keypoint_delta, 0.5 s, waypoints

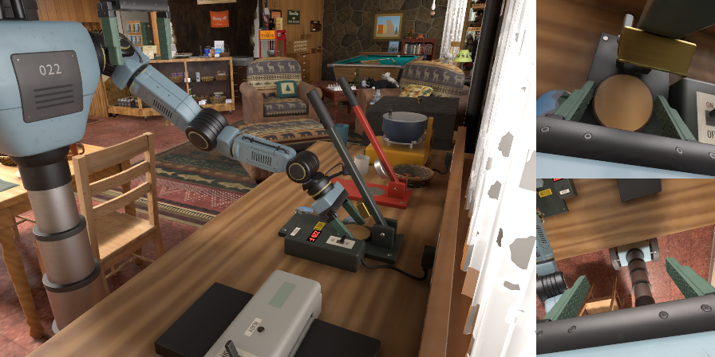R -226 40 699, 0 100 0, -46 0 -89, 110. L 213 479 827, 62 72 -31, -46 1 -89, 86. Camera 512, -1 38 93, 100 2 0

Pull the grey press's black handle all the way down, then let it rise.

R500500500 L462474519496499492505499510
